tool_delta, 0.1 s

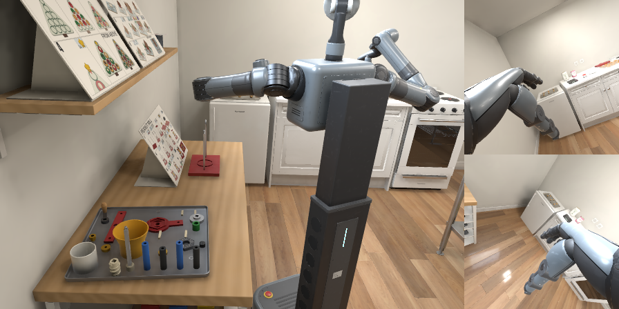R 687 290 1767, 0 100 0, -40 0 92, 96, tips 17 -13 122, 29 106 123, 6 107 125, -18 107 121. L 196 317 1773, 24 75 62, 8 62 -78, 96, tips 17 13 122, 29 -106 123, 6 -107 125, -18 -107 121. Base. Camera 739, 1 40 92, 100 -3 0

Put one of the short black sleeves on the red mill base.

R501502500500500500500t500500500 L499499501500500500500t500500500m500500500r500500500 B500500570
